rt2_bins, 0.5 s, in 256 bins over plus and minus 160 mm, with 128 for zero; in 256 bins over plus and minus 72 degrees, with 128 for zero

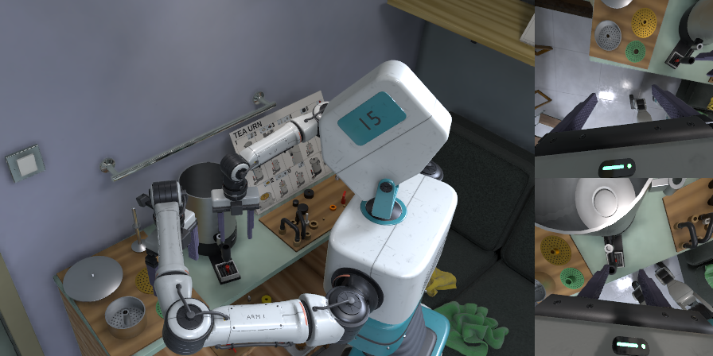R 493 -46 161, 1 0 -100, -79 -62 0, 68. L 478 240 291, 0 0 -100, 0 -100 0, 128. Base. Camera -160 923 1384, 37 -66 -65, -86 -51 1

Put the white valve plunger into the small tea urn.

0 75 35 123 128 128 79 200 128 128 128 128 128 128 0 128 128 128
